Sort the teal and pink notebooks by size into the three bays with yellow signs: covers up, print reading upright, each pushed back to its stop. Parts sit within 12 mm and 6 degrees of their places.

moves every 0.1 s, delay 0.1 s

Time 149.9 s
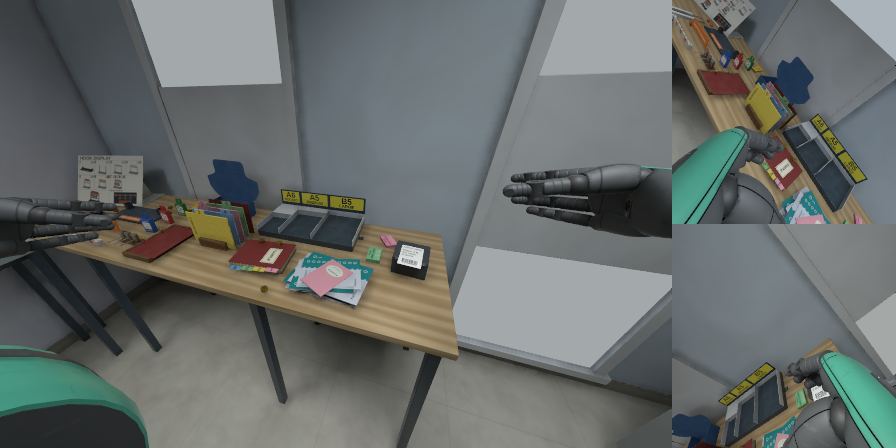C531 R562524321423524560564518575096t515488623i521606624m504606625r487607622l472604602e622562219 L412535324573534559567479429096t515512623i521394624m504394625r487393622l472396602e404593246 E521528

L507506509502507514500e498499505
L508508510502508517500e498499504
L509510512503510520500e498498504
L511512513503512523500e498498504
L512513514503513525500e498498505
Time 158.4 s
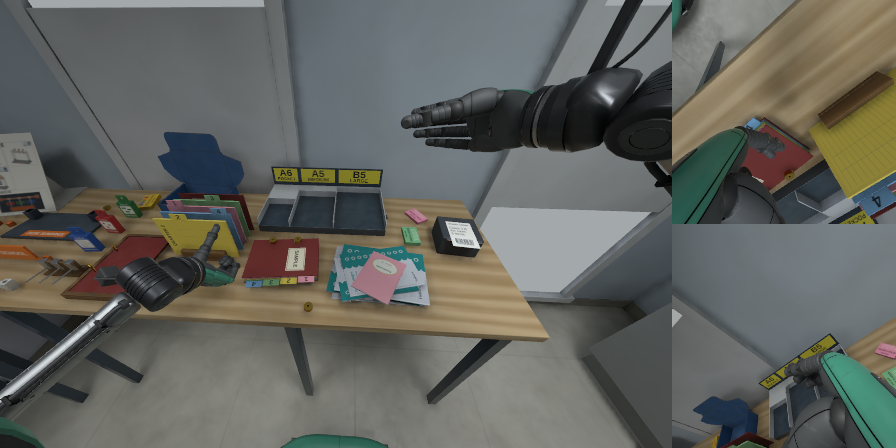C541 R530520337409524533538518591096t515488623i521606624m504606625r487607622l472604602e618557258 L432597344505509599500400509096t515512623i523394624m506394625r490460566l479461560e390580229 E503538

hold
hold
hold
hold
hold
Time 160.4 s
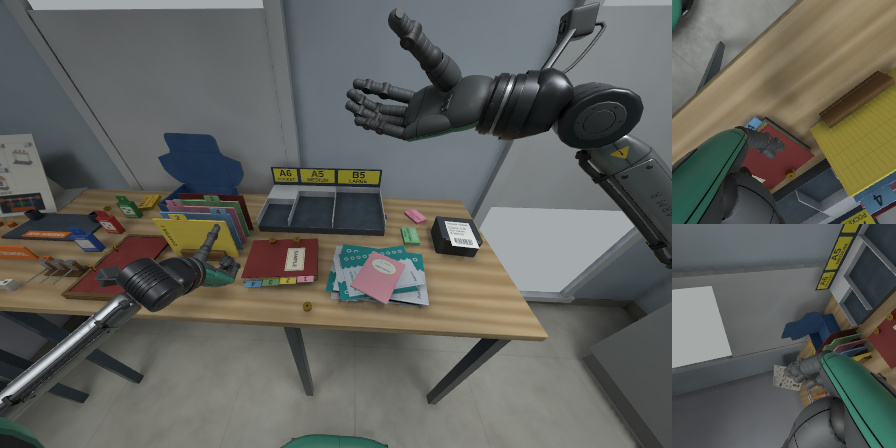C541 R512498333417444506462563568096t515488623i521606624m504606625r487607622l472604602e612559267 L432597344505509599500400509096t515512623i523394624m506394625r490460566l479461560e390580229 E503538

R504470522464485546500e488501514
R509476532460486548500e487500515
R512484541457487549500e486499516
R514498550454487549500e485499516
R514513557452489549500e485498516
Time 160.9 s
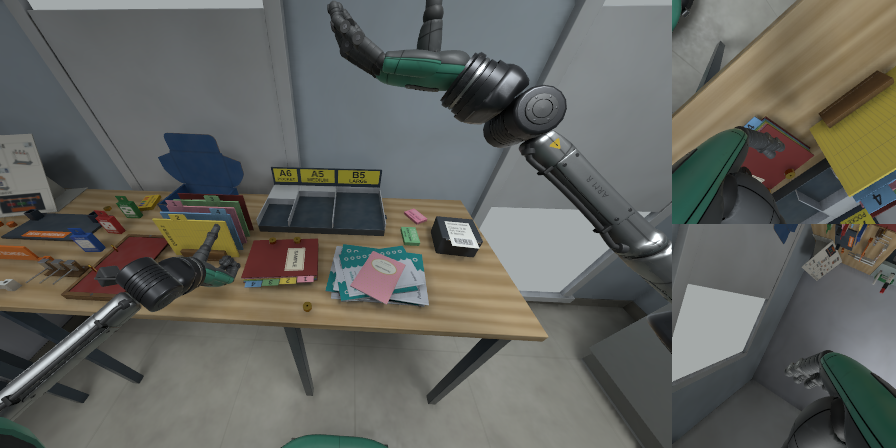C541 R516485347471413541409538517096t515488623i521606624m504606625r487607622l472604602e606559274 L432597344505509599500400509096t515512623i523394624m506394625r490460566l479461560e390580229 E503538

R512528560450492548500e485496516
R507546559448494547500e484495516
R503560554447497545500e484494515
R498572545447501543500e483494515
R494582534447505540500e483493515
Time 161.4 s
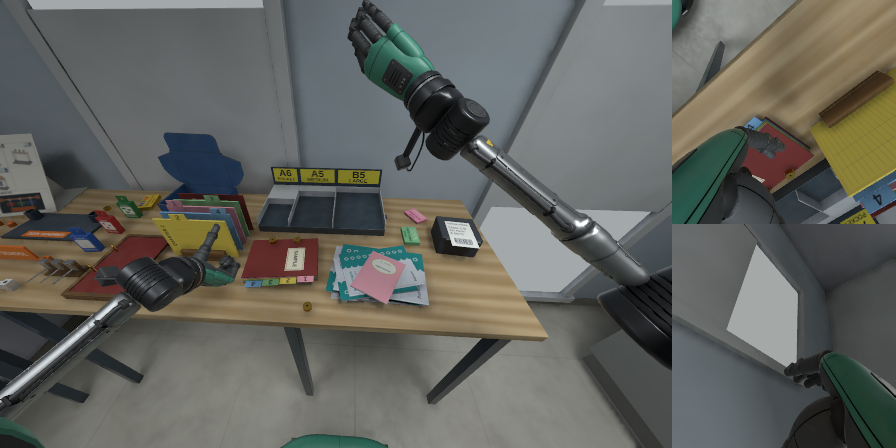C541 R523504379514478596409459504096t515488623i521606624m504606625r487607622l472604602e598557282 L432597344505509599500400509096t515512623i523394624m506394625r490460566l479461560e390580229 E503538

R491588522447509536500e483492514
R492590510447514532500e481492514
R494589499448519528500e479494513
R500586491449523523500e477496513
R507576487452525518500e475499512
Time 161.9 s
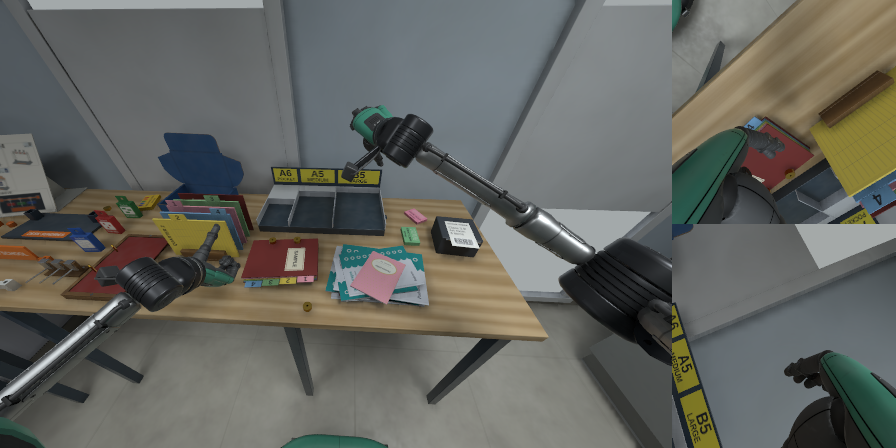C541 R519552389514574566452446570096t515488623i521606624m504606625r487607622l472604602e588554289 L432597344505509599500400509096t515512623i523394624m506394625r490460566l479461560e390580229 E503538

R513563487458524512500e474503509
R515550489466521508500e475506506
R516541491473516505500e477508504
R515537491477513504500e480509502
R513532490480510503500e483508501
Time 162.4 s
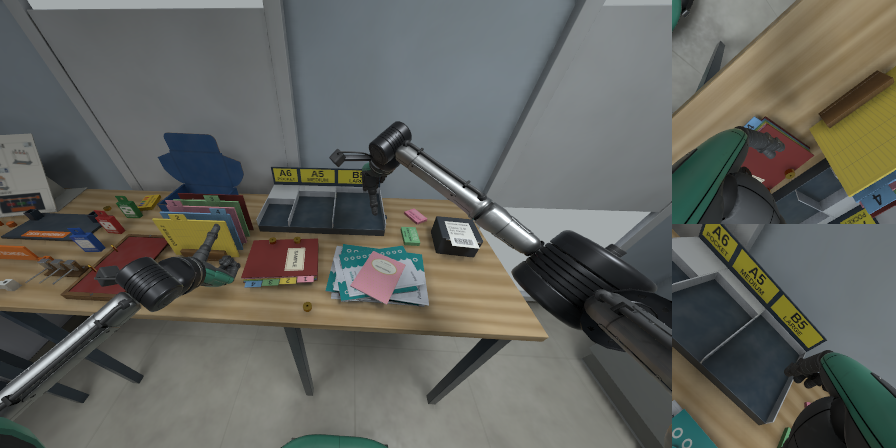C541 R525585381507600498493503600096t515488623i521606624m504606625r487607622l472604602e575556293 L432597344505509599500400509096t515512623i523394624m506394625r490460566l479461560e390580229 E503538

R509530488482508503500e485508500
R507527488484506503500e487507500
R505523488487505503500e489506500
R503518489489503502500e492505499
R501513491492502501500e493503500
